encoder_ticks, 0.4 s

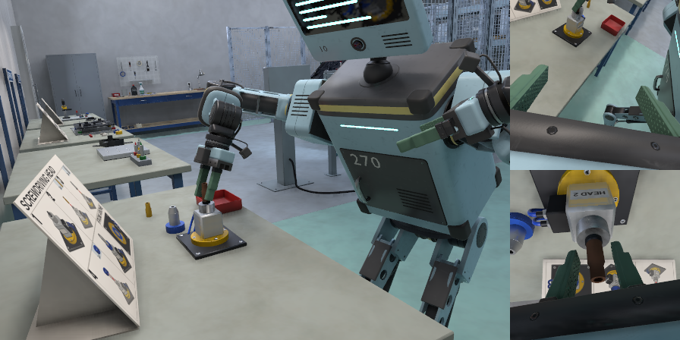R joints -36 124 70 123 -103 73 -111, 514 -251 135, 41 0 -91, -1 100 0, 40. L joints 53 56 21 137 -55 82 -11, 329 224 296, 15 -89 -42, -97 -21 9, 110. Torso joints 356. Base. Camera 1000 614 432, -59 -77 -24, -78 62 -7
1633,3453,2844,3453,879,2874,780,40,2648,2690,2284,3608,1427,2979,1927,110,356,0,0,2048

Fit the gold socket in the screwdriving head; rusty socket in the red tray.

1635,3453,2845,3452,881,2875,779,0,2648,2690,2283,3609,1427,2979,1927,110,356,0,0,2048
